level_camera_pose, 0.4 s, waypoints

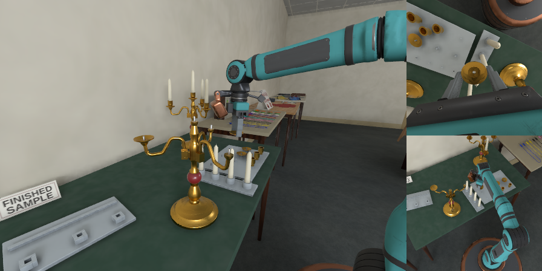R 135 190 718, -1 100 2, 11 2 -99, 55. Base. Camera 411, 0 28 96, 100 -1 0
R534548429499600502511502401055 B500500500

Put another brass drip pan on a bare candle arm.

R526527393498600502511502401045
